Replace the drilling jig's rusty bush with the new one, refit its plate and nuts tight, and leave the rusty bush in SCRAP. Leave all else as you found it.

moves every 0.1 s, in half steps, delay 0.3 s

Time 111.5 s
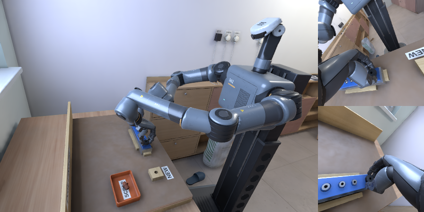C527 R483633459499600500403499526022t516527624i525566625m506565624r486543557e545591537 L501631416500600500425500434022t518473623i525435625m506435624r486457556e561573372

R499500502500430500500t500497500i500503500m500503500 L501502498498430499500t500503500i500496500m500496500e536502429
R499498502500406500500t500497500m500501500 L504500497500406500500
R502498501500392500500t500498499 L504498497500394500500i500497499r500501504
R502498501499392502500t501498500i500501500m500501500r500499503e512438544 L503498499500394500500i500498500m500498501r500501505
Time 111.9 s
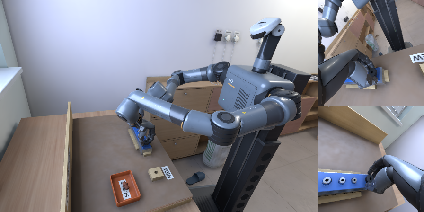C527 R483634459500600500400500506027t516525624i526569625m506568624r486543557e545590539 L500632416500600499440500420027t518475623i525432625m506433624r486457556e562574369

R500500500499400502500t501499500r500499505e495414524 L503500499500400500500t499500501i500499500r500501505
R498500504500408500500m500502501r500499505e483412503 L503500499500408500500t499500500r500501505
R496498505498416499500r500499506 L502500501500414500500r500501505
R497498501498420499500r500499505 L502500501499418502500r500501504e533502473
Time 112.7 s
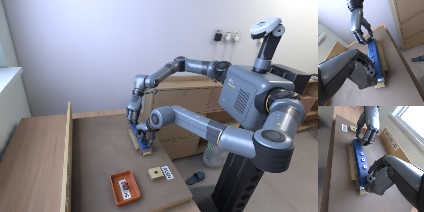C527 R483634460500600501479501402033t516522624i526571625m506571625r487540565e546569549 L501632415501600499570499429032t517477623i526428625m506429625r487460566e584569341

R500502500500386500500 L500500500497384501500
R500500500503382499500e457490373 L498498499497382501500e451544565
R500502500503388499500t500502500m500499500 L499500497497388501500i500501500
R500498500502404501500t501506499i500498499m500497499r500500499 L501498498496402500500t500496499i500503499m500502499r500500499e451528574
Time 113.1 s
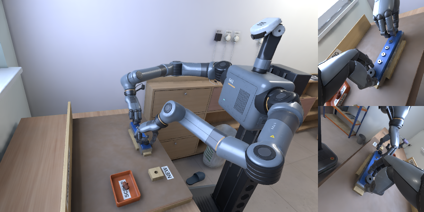C527 R483633460499600500552500415033t516522624i526571625m506571625r487540566e538574535 L501632416502600501600498496032t517478623i526428625m506429625r487460567e585583343

R502500501503426499500t500504500i500496500m500496500r500500501 L502498501496426500500t500497500i500505500m500504500r500501500
R501498503504462500500t500504500m500495500 L502498501496462500500t500496500i500505500m500505500r500500501
Rt500498500r500500501 Lr500500501
Rt500498500i500496500m500496500 L500498500t500497501i500504500m500504500
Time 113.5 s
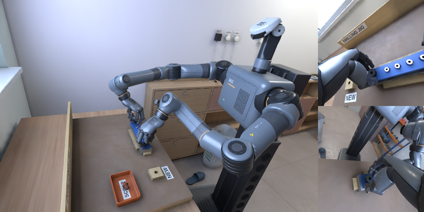C527 R483633459500600498597499476028t517525623i526570624m506569624r487540566e531573510 L501632416501600501574499568030t517476623i526430624m506430624r487460566e575592357

Rt500503500i500499500m500500499r500500499 Lt500501500i500501500m500499500
Rt501509499i500498499m500498499r500500497 Lt500498499i500503499m500501499r500500499
R499500502500514500500t501512498i500497499m500497499 L500500500500514500500t501494498i500504499m500503499r500500497
R500500500500544500500t501509498m500497499r500500497e504498546 L502500501500544500500t500496499i500502499m500502499
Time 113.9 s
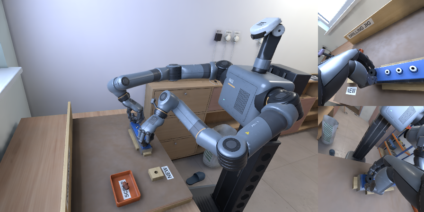C527 R483633460500600500599500486025t517524623i525566625m506565625r487540567e531572504 L501631416500600500566500575023t517474624i525434625m506435625r487460567e573593362

R502498501500574500500t501508498i500495499m500496499r500500497 L502500501502574501500t501496500i500502500r500500497
R502498501500598500500t501508498r500500497 L502500501503598499500t500495499r500500497e547466425
R502498501500612500500t501510498i500494499m500496499r500500497 L502500501503612499500t500494499i500503500m500502500r500500497
R502498501498616499500r500500497e541494624 L502500501502618501500t500493499i500503499r500500497
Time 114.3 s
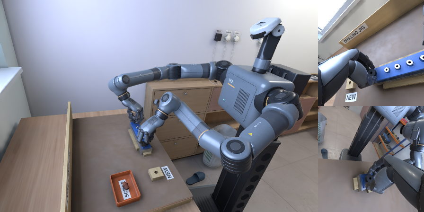C527 R483633460500600500593500464021t517528623i525566624m506564624r487540564e531572509 L501632416501600500582500558022t517473623i525435624m506435624r487460565e575592358

R500498500498612499500 L502500501502612501500t500492498i500504498m500503499r500500497
R501498498498600499500r500501497 L503500499502600501500m500504499e514442471
R500500500497590501500e535466566 L501500498504590500500t501491498i500506499m500506499r500499497
R500500500499584502500 L498500499503582499500
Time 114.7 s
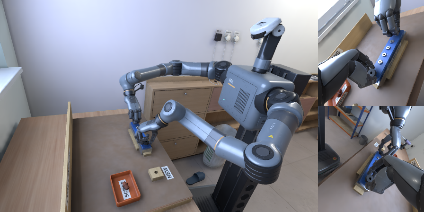C527 R483634460500600501536501407021t516528623i525565624m506564624r487540560e537572533 L501632416501600499598499478021t517473623i525435625m506435624r487460561e585584344

R500500500499580502500r500501499 L498500499502578501500t501491498
R501500498498574499500e526516530 L498502499500576500500r500499499
R501500498498578499500e524560520 L500502500501580498500
R501500498500586500500e522592506 L500502500501586498500
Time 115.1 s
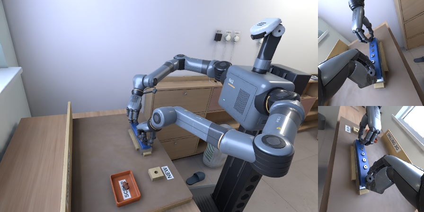C527 R483634460500600502470501405020t516528624i525565625m506564624r487541558e544566548 L501632416500600499563499422020t517473623i525436625m506436625r487459558e585573340

R500500500499594502500e512590488 L500502500501592498500
R500502500500604500500t504509498m500495498r500501499 L498502499501604498500
R498502499500610500500 L498502499500610500500
R498502499500602500500 L500504500500600500500e439496595
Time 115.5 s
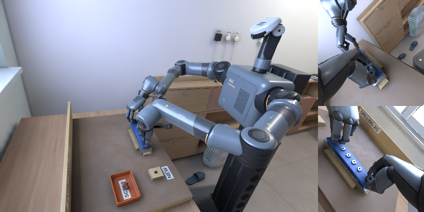C527 R483634460501600500420501440020t515528623i525565625m506564624r487542557e549576552 L501632416500600500506500400020t518473623i525436625m506437624r487458557e577573347

R500500500502584501500 L500502500499584497500
R500500500503550499500 L500502500499550497500
R498500499503518499500
R500500500 Lt498490497m500503498r500499499
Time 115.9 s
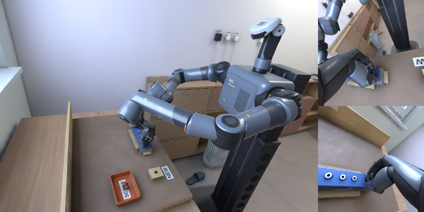C527 R483634459500600499401500512020t517528624i525565625m506564624r486543556e546589542 L501632416500600501435500424020t518473623i525436625m506437624r487458557e564575365

hold
Rt501507498i500496499m500497499 Lt499492498i500503499m500503499
Rt500503500i500499500m500499500 Lt500498500i500501500m500501500r500501500
Rt500499500i500501500m500501500 Lt501501500i500499500m500500501r500501501
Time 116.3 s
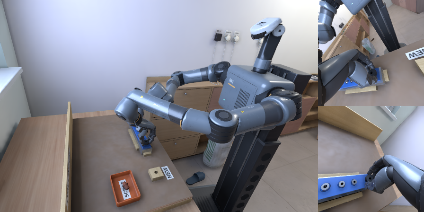C527 R483634459500600500403500526020t517528624i525565625m506564624r486543556e545591537 L501632416501600501425501433020t517473623i525436625m506436624r486457557e561574372

Rt500499500i500501500m500501500 Lt501502500i500499500m500499500
R498502499500494500500t500498500i500502500m500502500 L500502500498494499500t500502500i500498500m500498500
R498500499500466500500t500498500i500502500m500503500 L500502500497466501500t500502500i500498500m500497500
R500500500500432500500t500496500i500504500m500506500r500499502 L500500500497434501500t500504500i501494500m500494500r500500501e532502433
R502498501500406500500t500496500r500499505e526458566 L501500498500408500500t499504500i501494499r500501505
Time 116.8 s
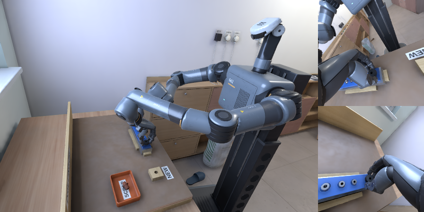C527 R483634459500600500403500525024t517526624i525567625m506565624r486543556e544591537 L501632416501600500426501433024t518475623i525434625m506435625r487458557e561574372

R502498501500394500500r500499506 L503498499500394500500t499501501i500496500r500501505
R502498501499398502500t500499500i500501500r500499505e515450543 L503498499500396500500t499500500i500499500r500501506
R502498501497406501500t500501500r500499505e503444526 L503500499500406500500r500501505
R499498502498412499500r500499504 L503502499500412500500i500501500
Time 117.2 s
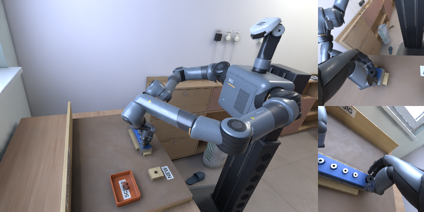C527 R483634459501600501404501470032t517522624i526570625m506570624r487542559e548586546 L501632416501600499472499404033t518479623i526428625m506430625r487459560e567574360

R496498503500416500500r500499503 L500500500499416502500
R496500503500420500500 L502500501499420502500r500500501
R499498502498418499500r500500501 L503498504502418501500r500500501e534536481
R500498500498412499500 L504500502502412501500e529578496
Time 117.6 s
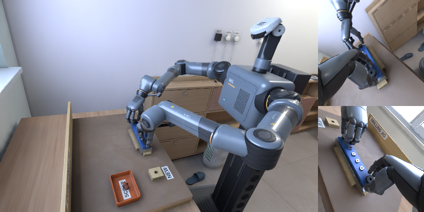C527 R483634460500600501447501416033t517522624i526571625m506571624r487541565e549575552 L501632415501600499541498409033t517478623i526428625m506429625r487460566e580572344

R501498498499406502500 L501500498499406502500
R501500498500396500500 L498500499497396501500
R500502500500388500500 L497500501497388501500
R500502500502382501500e454488378 L498500499497384501500
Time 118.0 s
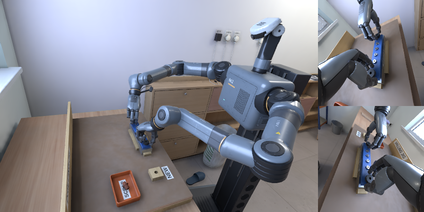C527 R483634460500600500508500400032t517522624i526571625m506571624r487540566e544575545 L502632416502600500588499452033t517478623i526429625m506429625r487460567e587578340

R499502502502386501500t500502500i500498500m500498501 L499500497497386501500t500498500i500502500m500502500
R500498500502398501500t500505499m500499500 L501498498497396501500
R504500502504416500500t500503500i500498500m500499500 L500498500496416498500t500494499i500504499m500503499r500500498e457520571
R503500504504452500500t500505500i499495500m500495500 L502500501496452498500t500497500i500505500m500504500r500499500
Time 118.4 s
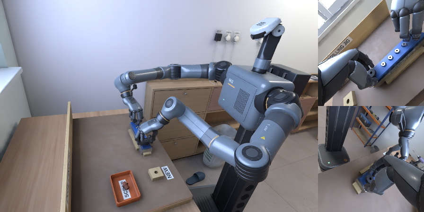C527 R483634460499600499580500440032t517522624i526571625m506571624r487540566e534576524 L501632416501600501594499533033t517478623i526429625m506429625r487460567e582589348

Rt500499500i499495500 Lt500497500i500505500m500505500r500500501
Rm500495500 Lt500503501r500500501
Rt500504499i500499499m500500499 Lt500499500i500500499m500499500
Rt501509499i500498499m500499499r500500498 Lt500495499i500501499m500501499r500500497
